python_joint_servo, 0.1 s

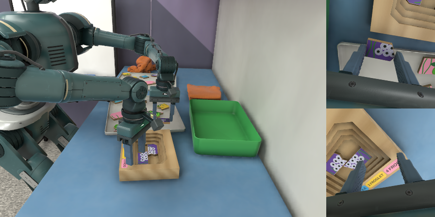R joints 95 51 -110 107 -92 74 72, 442 -232 72, 1 1 -100, -29 -96 -1, 59. L joints 82 14 -89 80 84 -86 -12, 486 14 79, -3 -3 -100, -98 -20 3, 53. Torso joints 314. Base. Camera 601 -810 498, -13 90 -42, 99 15 3
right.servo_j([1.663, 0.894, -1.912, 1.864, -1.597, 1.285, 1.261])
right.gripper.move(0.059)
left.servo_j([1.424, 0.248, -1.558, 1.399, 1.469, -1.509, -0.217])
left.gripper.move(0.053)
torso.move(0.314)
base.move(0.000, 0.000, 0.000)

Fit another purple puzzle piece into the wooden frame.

right.servo_j([1.670, 0.965, -1.912, 1.868, -1.599, 1.296, 1.447])
left.servo_j([1.427, 0.172, -1.552, 1.387, 1.484, -1.509, 0.282])
left.gripper.move(0.043)
